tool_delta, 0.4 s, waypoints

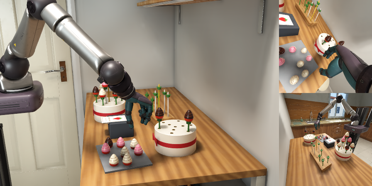R -17 385 992, 1 100 0, 74 0 68, 45, tips 15 17 124, 24 77 125, 7 77 125, -10 40 66, -21 40 59. Base. Camera 550, -1 26 96, 100 3 0

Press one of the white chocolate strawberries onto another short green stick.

R518456591501501483500t500500500i500501500m500501500r500500500l500500500 B500500500
